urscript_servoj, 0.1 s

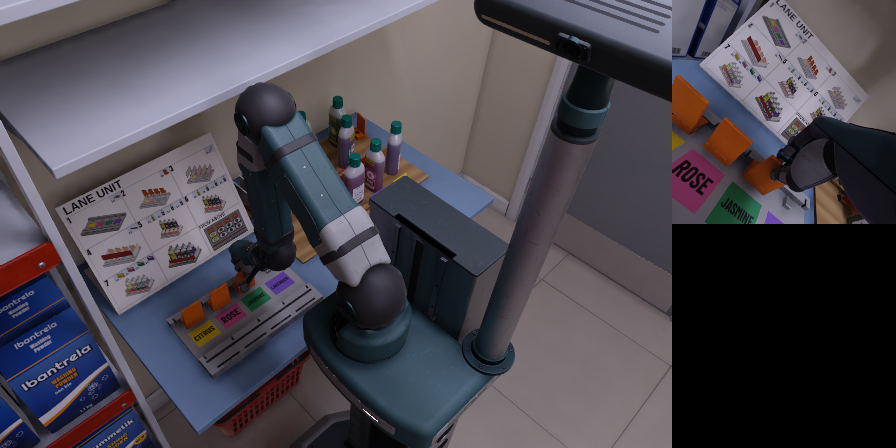R joints 92 46 139 -50 -1, 57 -420 942, -2 -15 -99, -2 -99 15, 0, tips 15 40 124, 21 53 125, 4 54 125. Torso joints 796. Base. Camera 479 364 2022, -47 -51 -72, -74 67 1
servoj([1.6113, 0.8054, 2.4217, -0.8786, -0.0253])
rq_move(255)
set_thumb([0.015, 0.040, 0.124])
set_index([0.021, 0.053, 0.125])
set_middle([0.004, 0.054, 0.125])
set_torso([0.796])
set_base([0.000, 0.000, 0.0000])

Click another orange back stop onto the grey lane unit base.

servoj([1.6110, 0.8278, 2.4107, -0.8899, -0.0253])
set_thumb([0.022, 0.081, 0.099])
set_index([0.018, 0.024, 0.108])
set_middle([0.005, 0.038, 0.116])
set_base([0.000, 0.000, 0.0002])
